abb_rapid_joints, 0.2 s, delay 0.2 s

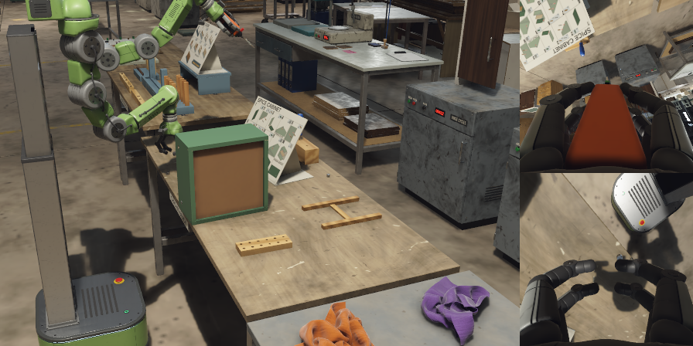R joints -31 0 17 92 127 138 17, 409 1 104, 0 -1 -100, -78 62 0, 23, tips 19 -20 131, 18 19 130, -18 19 130, -18 -19 130. L joints 0 42 48 54 138 122 28, 752 198 576, 72 0 -70, 24 94 24, 34, tips 19 26 146, 18 -24 146, -18 -25 146, -18 26 146. Torso joints 830. Base. Camera -23 -2312 988, 31 87 -39, 94 -34 0
T_ROB_R: MoveAbsJ [-31.5,-0.5,16.8,91.7,127.0,138.2,17.3], vmax, fine, tool0;
T_ROB_R: g_MoveTo 23.3;
T_ROB_R: Set_thumb [18.5,-20.4,130.5];
T_ROB_R: Set_index [18.4,18.9,130.0];
T_ROB_R: Set_middle [-18.4,18.6,130.3];
T_ROB_R: Set_ring [-18.4,-18.6,130.3];
T_ROB_L: MoveAbsJ [0.0,41.9,48.1,54.5,138.0,122.0,28.1], vmax, fine, tool0;
T_ROB_L: g_MoveTo 34.5;
T_ROB_L: Set_thumb [18.6,26.0,145.8];
T_ROB_L: Set_index [18.4,-24.5,146.0];
T_ROB_L: Set_middle [-18.4,-25.0,145.9];
T_ROB_L: Set_ring [-18.4,26.1,145.9];
Set_torso [830.0];
Set_base [0.0,0.0,0.0];

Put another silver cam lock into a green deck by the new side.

T_ROB_R: MoveAbsJ [-36.3,-0.6,9.6,91.6,135.6,125.4,37.6], vmax, fine, tool0;
T_ROB_R: g_MoveTo 24.7;
T_ROB_R: Set_thumb [18.5,-20.3,130.9];
T_ROB_R: Set_index [18.4,20.5,130.5];
T_ROB_R: Set_middle [-18.4,19.7,130.8];
T_ROB_R: Set_ring [-18.4,-19.7,130.7];
T_ROB_L: MoveAbsJ [-0.1,42.0,48.2,54.3,137.9,122.2,28.1], vmax, fine, tool0;
T_ROB_L: g_MoveTo 19.4;
T_ROB_L: Set_thumb [18.7,-5.6,131.9];
T_ROB_L: Set_index [20.4,18.5,122.1];
T_ROB_L: Set_middle [-16.4,18.0,122.9];
T_ROB_L: Set_ring [-16.4,-17.9,122.0];
Set_base [-0.1,0.0,0.0];
